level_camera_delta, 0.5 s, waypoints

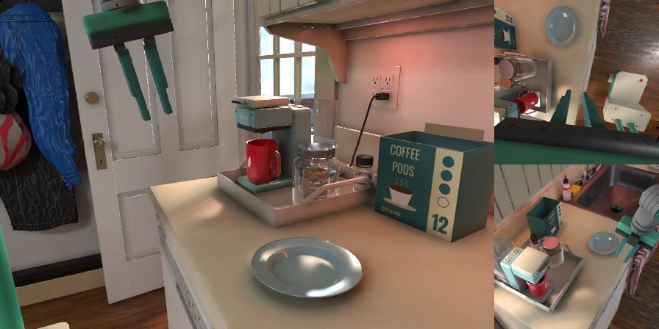R -162 69 621, 19 98 11, -88 22 -42, 28. Camera 318, -1 27 96, 100 3 0

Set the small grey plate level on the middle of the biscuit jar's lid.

R577616354533492439500
